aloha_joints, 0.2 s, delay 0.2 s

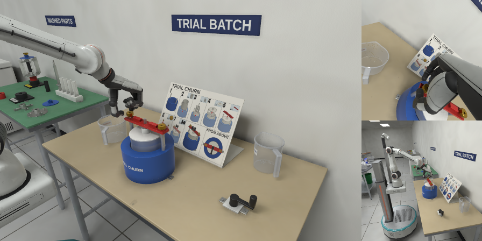R joints 23 -10 128 18 35 -51, 521 -117 223, 0 0 -100, 100 0 0, 14, tips 26 42 154, 24 94 157, 9 62 105, -14 58 93, -30 56 84. Torso joints 458. Base. Camera -45 -884 641, 69 58 -44, 63 -78 -3
[0.395, -0.181, 2.241, 0.316, 0.605, -0.893, 0.10, 0.026, 0.042, 0.154, 0.024, 0.094, 0.157, 0.009, 0.062, 0.105, -0.014, 0.058, 0.093, -0.030, 0.056, 0.084, 0.458, 0.000, 0.000, 0.000]

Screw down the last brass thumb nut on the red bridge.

[0.472, -0.187, 2.246, 0.364, 0.649, -1.014, 0.12, 0.024, 0.040, 0.154, 0.025, 0.093, 0.156, 0.009, 0.062, 0.105, -0.014, 0.058, 0.093, -0.030, 0.056, 0.084, 0.458, 0.000, 0.000, 0.000]
